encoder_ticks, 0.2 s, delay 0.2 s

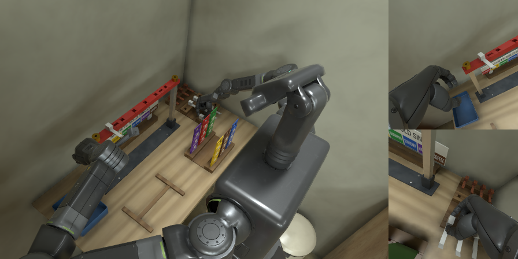R joints 58 67 -98 65 130 -23 -26, 449 -481 46, -11 25 -96, 99 1 -11, 14, tips 15 26 125, 15 66 126, 7 44 74, -10 40 66, -21 39 59. L joints 84 54 -87 127 43 -71 83, 459 146 323, 14 -17 -98, -99 -1 -14, 31, tips 15 -23 125, 24 -70 125, 6 -70 125, -10 -40 66, -22 -39 59. Torso joints 375. Base. Camera -45 472 1127, 32 -59 -74, -80 -59 11
2702,2808,933,2792,3525,1787,1747,14,15,26,125,15,66,126,7,44,74,-10,40,66,-21,39,59,2999,2663,1062,3489,2542,1244,2990,31,15,-23,125,24,-70,125,6,-70,125,-10,-40,66,-22,-39,59,375,0,0,2048

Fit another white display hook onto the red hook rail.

2703,2808,933,2792,3525,1787,1747,0,15,30,125,15,63,126,7,44,74,-10,40,66,-21,39,59,2999,2663,1062,3489,2543,1244,2990,31,15,-24,125,24,-70,125,6,-70,125,-10,-40,66,-21,-39,59,375,0,0,2048
